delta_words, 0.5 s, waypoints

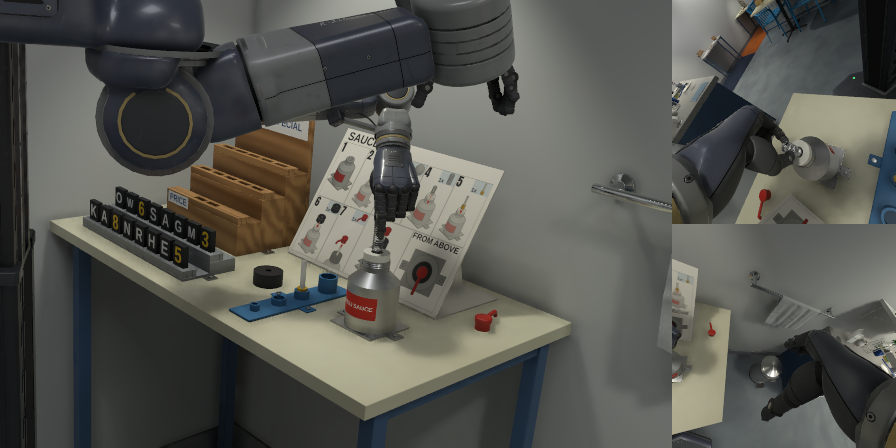R 182 154 1135, 0 100 0, 98 0 22, 96, tips 15 -12 123, 21 106 124, 4 106 125, -13 107 122, -28 104 102. L 110 410 1361, 0 100 0, -5 0 100, 4, tips 15 -34 124, 15 -62 125, 7 -45 63, -10 -43 56, -22 -42 51. Base. Camera 589, 2 29 96, 100 -8 0

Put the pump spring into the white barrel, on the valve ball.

R right 0 tipaway 0 L right 1 down 14 tipaway 0 close 4t502485495i503517494m500500501r500501500l501501500 B500500500
